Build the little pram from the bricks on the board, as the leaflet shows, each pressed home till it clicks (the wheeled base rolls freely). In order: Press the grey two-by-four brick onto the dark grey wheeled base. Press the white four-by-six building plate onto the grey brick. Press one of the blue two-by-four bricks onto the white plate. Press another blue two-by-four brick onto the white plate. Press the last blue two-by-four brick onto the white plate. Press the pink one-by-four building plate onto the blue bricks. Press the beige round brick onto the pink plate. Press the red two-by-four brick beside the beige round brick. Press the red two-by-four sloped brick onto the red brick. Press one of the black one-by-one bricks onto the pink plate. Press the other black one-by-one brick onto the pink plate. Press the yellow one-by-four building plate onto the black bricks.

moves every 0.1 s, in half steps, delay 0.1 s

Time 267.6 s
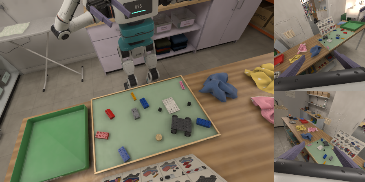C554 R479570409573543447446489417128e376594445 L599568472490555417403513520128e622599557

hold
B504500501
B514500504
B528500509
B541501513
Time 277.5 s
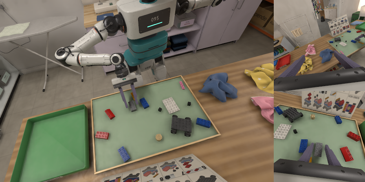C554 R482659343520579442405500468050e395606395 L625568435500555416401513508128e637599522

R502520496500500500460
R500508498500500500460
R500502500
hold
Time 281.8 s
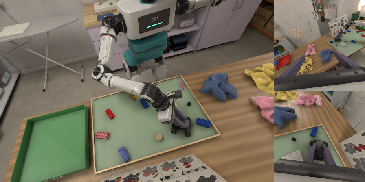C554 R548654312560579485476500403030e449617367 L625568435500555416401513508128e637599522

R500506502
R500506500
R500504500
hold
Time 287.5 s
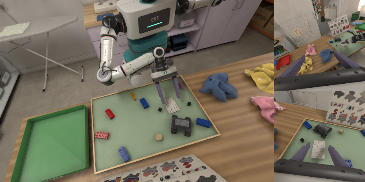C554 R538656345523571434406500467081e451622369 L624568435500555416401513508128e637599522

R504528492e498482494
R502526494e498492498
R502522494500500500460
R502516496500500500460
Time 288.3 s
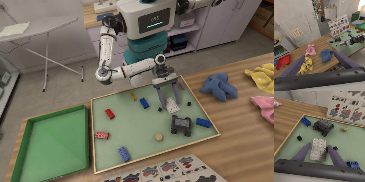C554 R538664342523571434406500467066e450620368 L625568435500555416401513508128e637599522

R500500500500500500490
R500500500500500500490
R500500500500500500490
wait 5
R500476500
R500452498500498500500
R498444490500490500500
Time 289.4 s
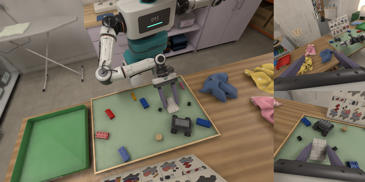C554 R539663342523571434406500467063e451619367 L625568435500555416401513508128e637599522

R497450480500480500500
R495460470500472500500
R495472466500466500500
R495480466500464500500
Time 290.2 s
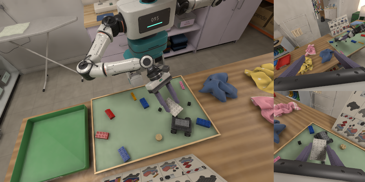C554 R537648330548572449427499431063e430608369 L625568435500555416401513508128e637599522

R493494466500464500500
R493496468500464500500
R491496468500464500500e490486502
R491498468500464500500e496490500
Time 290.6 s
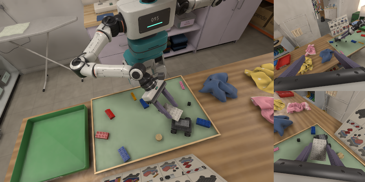C554 R535647323560572464449500414063e424605371 L625568435500555416401513508128e637599522

R491502470500466500500
R495506476498472500500
R498510486498480500500
R498506494
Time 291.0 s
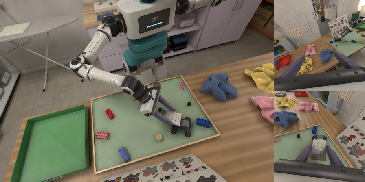C554 R533647316567571480471500404063e425604370 L624568435500555416401513508128e637599522

R498504498500498500500
hold
hold
hold
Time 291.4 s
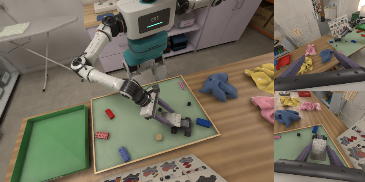C554 R533648316568571482475500403063e425605370 L625568435500555416401513508128e637599522

hold
hold
R500500500500498500500
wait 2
R518500495
R536502491
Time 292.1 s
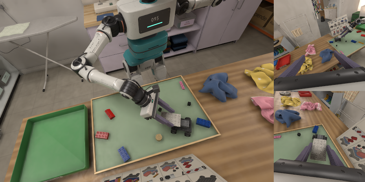C554 R533648316568571483476500403063e426605370 L625568435500555416401513508128e637599522

R550504488
R552504488
R546502489
R536502491
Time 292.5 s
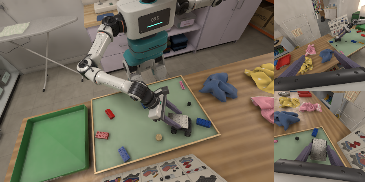C554 R543649313568571483476500403063e435606367 L625568435500555416401513508128e637599522

R520504495
R506508498
hold
R500504500
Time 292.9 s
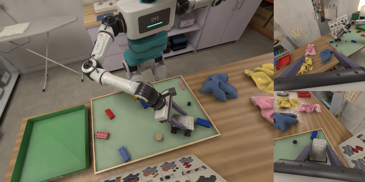C554 R548650312568571483476499403063e440606365 L625568435500555416401513508128e637599522

R500504500
R500506500
R500506500
R500504502
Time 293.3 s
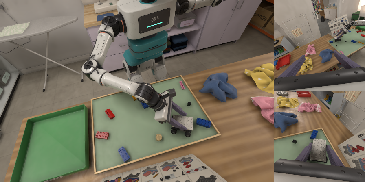C554 R548651312568571483476500403063e440607366 L625568435500555416401513508128e637599522

R498504502
hold
hold
hold
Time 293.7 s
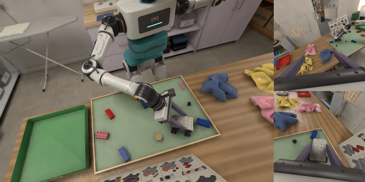C554 R548651312568571483476499403063e439607366 L624568435500555416401513508128e637599522

R500514500502500502500
R500524500502500504500
R498532502
R496538502502500506500
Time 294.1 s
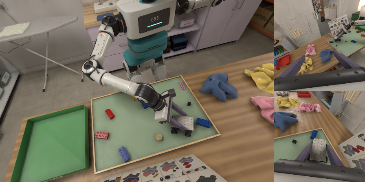C554 R548651312568571483476499403063e440607366 L624568436500555416401513508128e637599522

R494544502504500508500
R494546502504500510500
R494542502
hold
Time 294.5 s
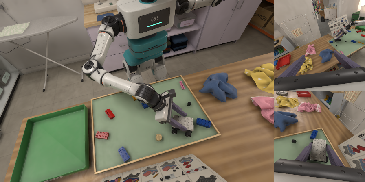C554 R548652312568571482476499403063e440608366 L624568436500554416401513508128e637599522

hold
hold
R494532502504500506500
R494522502
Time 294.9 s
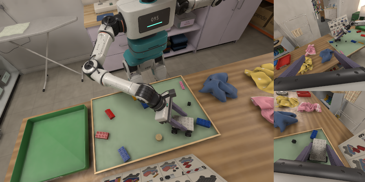C554 R548652312568571482476499403063e440608366 L624568436500554416401513508128e637599522

R496514502502500504500
R498508502502500502515
R498504502
R500500500502500500500
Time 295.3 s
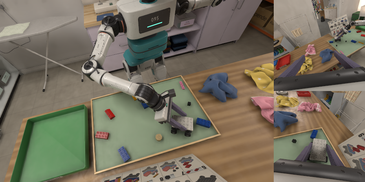C554 R548652312568571482476499403063e439608366 L624568435500555416401513508128e637599522

hold
hold
hold
hold
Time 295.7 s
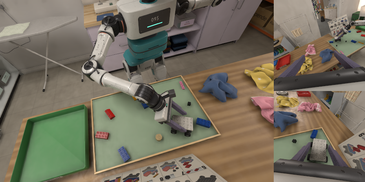C554 R548652312568571483476500403078e440608366 L625568435500555416401513508128e637599522

hold
R496478502
R496458502500500500472
R506460504500502500500
R524478505500506500500
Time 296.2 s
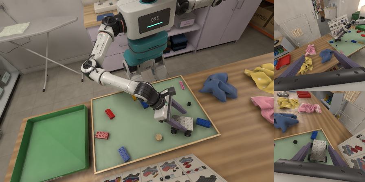C554 R547647312568571483476500403078e439606365 L624568435500555416401513508128e637599522

R554496508500510500500
R580510512500512500500
R590524511500514500500e572500492
R588532509500514500500e574498496
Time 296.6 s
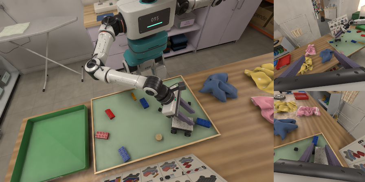C554 R558645314567571479470500405050e447604364 L624568435500555416401513508128e637599522

R566534506500510498500e558508500
R542532503500506498500
R518522501
hold
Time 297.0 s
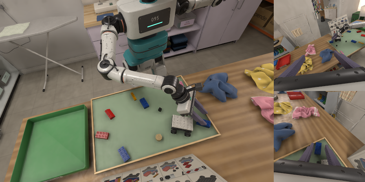C554 R573652316565571474463501407050e460606364 L625568435500555416401513508128e637599522

hold
hold
hold
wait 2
R504514498
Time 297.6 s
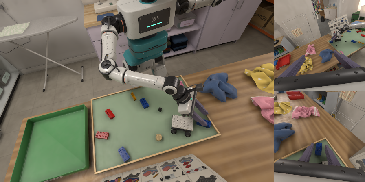C554 R574653316565571474462500407050e461606364 L625568435500555416401513508128e637599522

R506528496498500500500
R508532496
R508528498
R508524498
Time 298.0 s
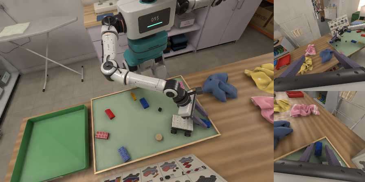C554 R575659315565571473462500407050e462608364 L625568435500555416401513508128e637599522

R506522498500500500460
R504514498500500500460
R502506500500500500460
R502502500500500500463
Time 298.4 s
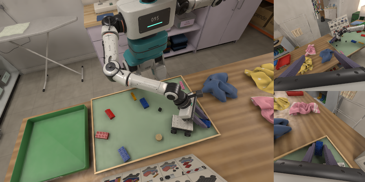C554 R576662315566571473463500407031e464610365 L625568435500555416401513508128e637599522

hold
hold
R500502500
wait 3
R500478500
R500454500500502500500
R494436496500512500500
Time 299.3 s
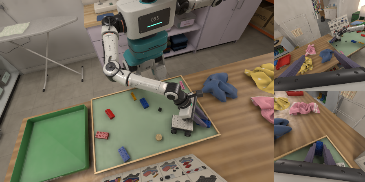C554 R576661315565571473462500407030e464610365 L625568435500555416401513508128e637599522

R484436494500522500500
R478450495500530500500
R476468495500534500500
R476478493500536500500
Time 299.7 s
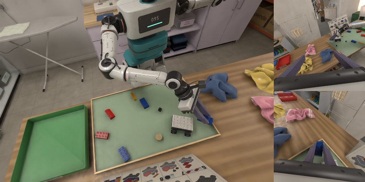C554 R573648314561571464449500414030e461603363 L624568435500555416401513508128e637599522

R474484493500538500500
R474488493500538500500
R474490495500536500500
R472492495502536500500
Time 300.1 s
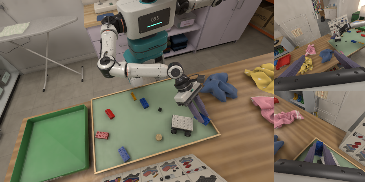C554 R567644312548571448427500431030e461601363 L625568435500555416401513508128e637599522

R472494495502536500500
R472494495500536502500
R472496497500538502500
R472498497500538500500
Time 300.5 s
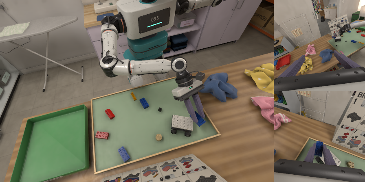C554 R561643311532571438411500454030e465600363 L624568435500555416401513508128e637599522

R472500497500536500500
R472500499500536500500e528488503
R470500499500536502500e530490505
R472500499500536502500
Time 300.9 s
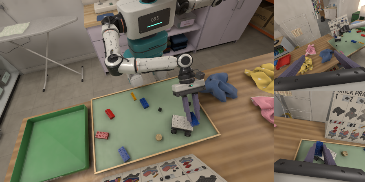C554 R555642311514571431402500481030e471598364 L624568435500555416401513508128e637599522

R472502499500536500500
R470506501500536500500
R472508501500534500500e528490507
R480508501500528500500e526488507
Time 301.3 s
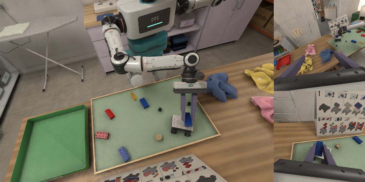C554 R548643310494571430400500508030e478598365 L625568435500555416401513508128e637599522

R484506500500520502500e518494507
Re508498504
R498502500500502500500
hold
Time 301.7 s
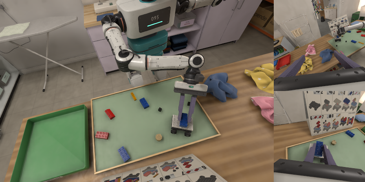C554 R545644311483571432403499523030e482596367 L625568435500555416401513508128e636599522

hold
hold
hold
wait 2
R500508500
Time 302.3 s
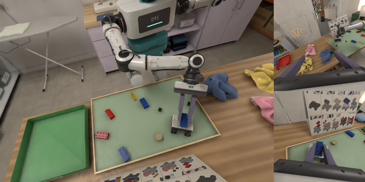C554 R545644311483571432403499524030e482597367 L625568435500555416401513508128e637599522

R502514500500498500500
R502512500
R500506500
R498504500
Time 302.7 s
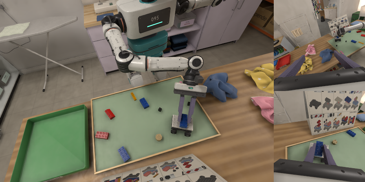C554 R545646311484571432403499523030e482598367 L625568435500555416401513508128e637599522

R500506500
R500506500
R500504500
hold
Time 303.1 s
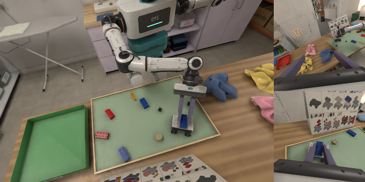C554 R545647311484571431403499523030e482598367 L625568435500555416401513508128e636599522

hold
hold
R500514500502500500500
R500522500504500498500
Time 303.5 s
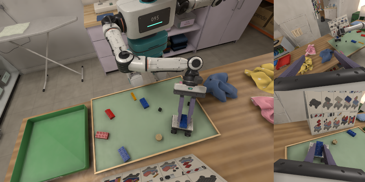C554 R545647311484571431403500523030e482598367 L624568435500555416401513508128e636599522

R500530502
R498538502508500500500
R498542502
R498540502
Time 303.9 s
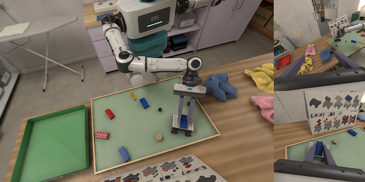C554 R545648310485571431403501523030e481599367 L624568436500554416401513508128e636599522

hold
hold
hold
R496530502
R496522502506500502500
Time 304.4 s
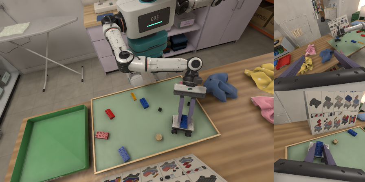C554 R546648310484570431403501523030e482599367 L624568436500554416401513508128e636599522

R498514502
R498506500504500502515
R498502500
R498500500502500502500
